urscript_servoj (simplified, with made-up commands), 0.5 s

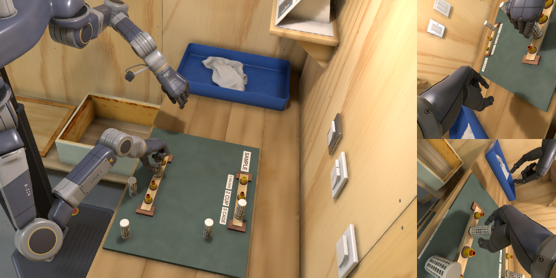R joints 40 45 -95 111 35 -58 -17, 406 25 79, 37 -2 -93, 16 99 4, 22, tips 15 21 124, 15 73 125, 7 43 73, -10 40 66, -21 39 60. L joints 81 74 -96 129 47 -64 14, 416 249 164, 18 27 -95, -84 54 0, 11, tips 15 -29 124, 15 -65 125, 7 -43 74, -9 -40 66, -22 -39 60. Torso joints 650. Base. Camera 624 -722 996, -6 70 -71, 98 18 10
right: servoj([0.6956, 0.7814, -1.6580, 1.9397, 0.6100, -1.0193, -0.3003])
right: rq_move(196)
right: set_thumb([0.015, 0.021, 0.124])
right: set_index([0.015, 0.073, 0.125])
right: set_middle([0.007, 0.043, 0.073])
right: set_ring([-0.010, 0.040, 0.066])
right: set_little([-0.021, 0.039, 0.060])
left: servoj([1.4205, 1.2949, -1.6726, 2.2522, 0.8231, -1.1130, 0.2370])
left: rq_move(226)
left: set_thumb([0.015, -0.029, 0.124])
left: set_index([0.015, -0.065, 0.125])
left: set_middle([0.007, -0.043, 0.074])
left: set_ring([-0.009, -0.040, 0.066])
left: set_little([-0.022, -0.039, 0.060])
set_torso([0.650])
set_base([0.000, 0.000, 0.0000])

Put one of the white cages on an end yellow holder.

right: servoj([0.6502, 0.8004, -1.6144, 1.9622, 0.6161, -1.0777, -0.2699])
right: rq_move(197)
right: set_middle([0.007, 0.044, 0.075])
left: servoj([1.4236, 1.2960, -1.6719, 2.2562, 0.8235, -1.1140, 0.2376])
left: set_middle([0.007, -0.044, 0.074])
left: set_little([-0.021, -0.040, 0.059])
set_base([0.000, 0.000, 0.0002])
